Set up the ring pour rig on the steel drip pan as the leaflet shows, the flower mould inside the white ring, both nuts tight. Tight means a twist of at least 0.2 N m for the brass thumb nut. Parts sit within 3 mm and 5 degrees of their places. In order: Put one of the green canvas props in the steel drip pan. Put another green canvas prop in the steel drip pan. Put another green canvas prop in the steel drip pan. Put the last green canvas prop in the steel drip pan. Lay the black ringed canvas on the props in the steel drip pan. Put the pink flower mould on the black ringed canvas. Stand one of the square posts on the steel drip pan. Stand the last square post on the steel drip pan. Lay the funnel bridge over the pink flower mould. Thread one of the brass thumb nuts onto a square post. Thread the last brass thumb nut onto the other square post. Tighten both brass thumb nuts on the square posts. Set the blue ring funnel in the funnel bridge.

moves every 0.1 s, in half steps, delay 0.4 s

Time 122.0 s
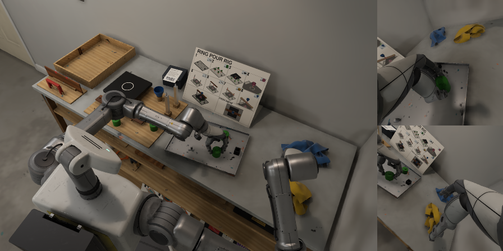C550 R587716386500600500535500593104t509490633i526612635m507613635r489543572e571726299 L535767443506597477403500475034t514475634i527425636m507424635r489453560e419718470

Lt503471491
L496498499502498499500t503471491
L496500499t503471491
L496506499502500499500t503471491
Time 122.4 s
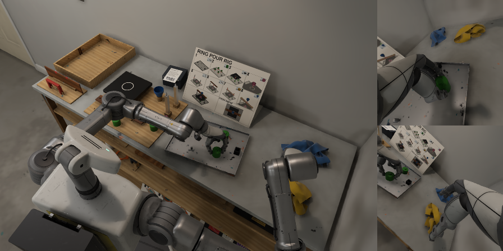C550 R587716386500600500535500594104t509490633i526612635m507613635r489543572e571726299 L535767443506597477403500474034t514475634i527425636m507424635r489453560e419718470

L497512497t503471491
L499516498t503471491
L498520499t503471491i497516495
L496522499t503471491e505508497
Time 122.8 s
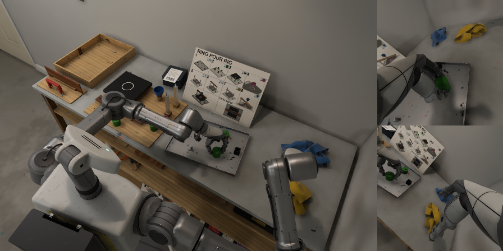C550 R587716386500600500535500594104t509490633i526612635m507613635r489543572e571726299 L535768443507597478404501473034t514475634i527425636m507424635r489453560e419719470

L498524499t503470490
L498510499t504470490i497517495m499515495
L496504499t504469490
Lt504467489i497518495m499516494
